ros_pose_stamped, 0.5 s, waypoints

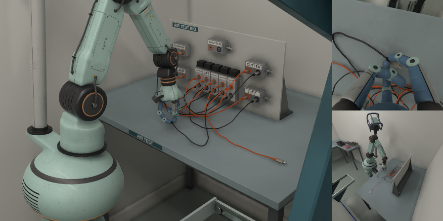R 329 -29 43, -4 -14 -99, 30 94 -14, 15, tips 0 28 99, 12 4 144, -7 0 142. Base. Camera -644 -1115 778, 59 68 -43, 74 -67 -4
pose: {position: {x: 0.3294, y: -0.0291, z: 0.0427}, orientation: {x: -0.154, y: -0.986, z: 0.071, w: 0.008}}
gripper: {position: 0.0153}
thumb: {thumb_x: 0.0000, thumb_y: 0.0276, thumb_z: 0.0994}
index: {index_x: 0.0120, index_y: 0.0039, index_z: 0.1444}
middle: {middle_x: -0.0068, middle_y: -0.0001, middle_z: 0.1419}
base: {forward: 0.0000, left: 0.0000, turn_left: 0.000}

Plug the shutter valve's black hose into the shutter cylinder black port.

pose: {position: {x: 0.3849, y: -0.0201, z: 0.2147}, orientation: {x: -0.412, y: -0.911, z: 0.019, w: 0.005}}
gripper: {position: 0.0006}
thumb: {thumb_x: 0.0000, thumb_y: 0.0277, thumb_z: 0.1000}
index: {index_x: 0.0035, index_y: 0.0030, index_z: 0.1409}
middle: {middle_x: 0.0048, middle_y: -0.0014, middle_z: 0.1349}
base: {forward: 0.0002, left: 0.0000, turn_left: 0.000}
